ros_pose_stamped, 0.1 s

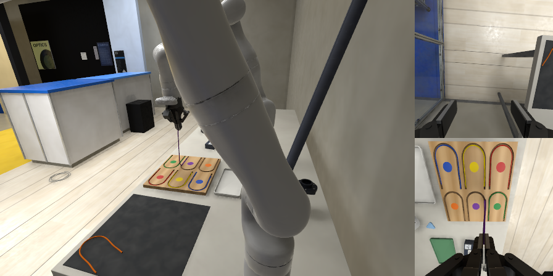R 441 -229 228, -1 -25 -97, 100 -4 0, 2. L 446 606 228, 0 0 -100, 0 -100 0, 85. Camera 97 656 524, 21 -91 -36, -98 -21 -4
right_pose: {position: {x: 0.4407, y: -0.2291, z: 0.2276}, orientation: {x: 0.716, y: 0.687, z: -0.091, w: 0.085}}
right_gripper: {position: 0.0022}
left_pose: {position: {x: 0.4458, y: 0.6061, z: 0.2278}, orientation: {x: -1.000, y: 0.000, z: 0.000, w: 0.000}}
left_gripper: {position: 0.0854}

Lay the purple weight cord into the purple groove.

right_pose: {position: {x: 0.4252, y: -0.2076, z: 0.1988}, orientation: {x: 0.718, y: 0.689, z: -0.067, w: 0.065}}
right_gripper: {position: 0.0007}
left_pose: {position: {x: 0.4456, y: 0.6063, z: 0.2277}, orientation: {x: -1.000, y: 0.000, z: 0.000, w: 0.000}}
